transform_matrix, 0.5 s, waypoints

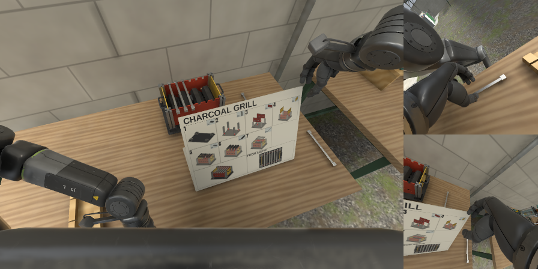R 439 -300 1104, 0 0 -100, 100 -9 0, 40, tips 15 19 124, 24 75 126, 6 74 125, -10 40 66, -22 39 60. L 51 153 833, 0 0 -100, 94 34 0, 30, tips 15 -24 124, 24 -69 125, 6 -69 125, -10 -40 66, -21 -39 59. Base. Head 0 58. Camera 60 -1 1457, 53 0 -85, 0 -100 0
right matrix: 0.090 0.996 -0.003 0.439 0.996 -0.090 -0.001 -0.300 -0.002 -0.003 -1.000 1.104; gripper: 0.040; thumb: 0.015 0.019 0.124; index: 0.024 0.075 0.126; middle: 0.006 0.074 0.125; ring: -0.010 0.040 0.066; little: -0.022 0.039 0.060
left matrix: -0.335 0.942 -0.001 0.051 0.942 0.335 0.001 0.153 0.001 -0.001 -1.000 0.833; gripper: 0.030; thumb: 0.015 -0.024 0.124; index: 0.024 -0.069 0.125; middle: 0.006 -0.069 0.125; ring: -0.010 -0.040 0.066; little: -0.021 -0.039 0.059
base: 0.000 0.000 0.000
head: 0.001 1.013

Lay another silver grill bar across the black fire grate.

right matrix: 0.090 0.996 -0.004 0.439 0.996 -0.090 -0.003 -0.300 -0.003 -0.004 -1.000 1.103; ring: -0.010 0.040 0.065; little: -0.021 0.039 0.060
left matrix: -0.337 0.942 -0.002 0.052 0.942 0.337 -0.001 0.153 0.000 -0.002 -1.000 0.831; ring: -0.010 -0.041 0.065; little: -0.021 -0.039 0.058
